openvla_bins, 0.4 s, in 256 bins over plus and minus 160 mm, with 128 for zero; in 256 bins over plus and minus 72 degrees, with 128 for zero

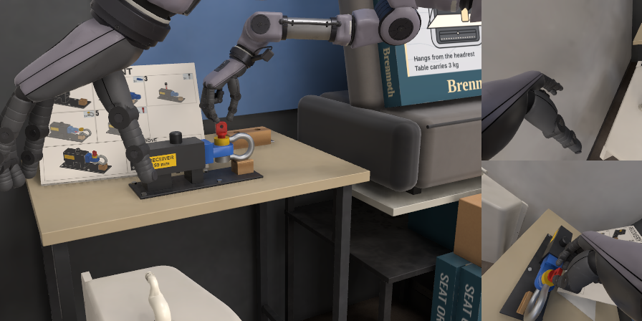R -44 -107 1271, 3 95 30, -93 14 -34, 19, tips 15 30 124, 22 64 125, 5 64 125, -11 40 66, -27 38 59. L -145 9 479, 2 96 29, 100 0 -9, 96, tips 15 12 123, 26 -105 124, 5 -106 125, -16 -106 122, -40 -102 103. Base. Camera 421, -2 -96 -29

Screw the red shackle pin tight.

129 127 130 126 51 105 46 128 129 128 128 127 128 128 128 128 128 128 128 128 128 128 128 128 128 128 128 128 255 128 128 128 128 128 128 128 128 128 128 128 128 128 128 128 128 128 128
